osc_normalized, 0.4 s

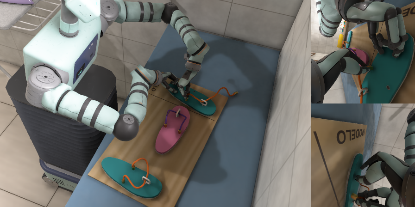R 476 141 832, 77 -1 -64, 1 100 0, 12, tips 12 21 104, 12 56 105, 6 36 61. L 532 99 852, 33 -17 -93, 43 90 -1, 0, tips 16 -34 105, 13 -48 107, 6 -37 58. Base. Camera 683 -774 1874, -20 60 -78, 94 35 3

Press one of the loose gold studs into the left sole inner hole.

[0.000, 0.000, 0.000, 0.000, 0.000, 0.000, 0.64, 0.000, 0.000, 0.000, 0.000, 0.000, 0.000, 0.000, 0.000, 0.000, 0.000, -0.006, 0.049, 0.000, 0.000, 0.000, 1.00, 0.000, 0.000, 0.000, 0.000, 0.000, 0.000, 0.000, 0.000, 0.000, 0.000, 0.000, 0.000]
